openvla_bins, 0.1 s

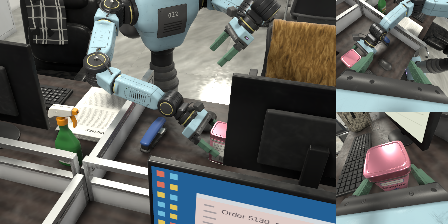R 173 102 1204, 79 62 -3, -44 54 -72, 98. L 165 -189 1220, -66 65 38, -13 -59 80, 98. Camera 851, -1 -81 -59

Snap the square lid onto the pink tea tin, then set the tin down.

125 125 128 128 128 128 227 128 128 128 128 128 128 226
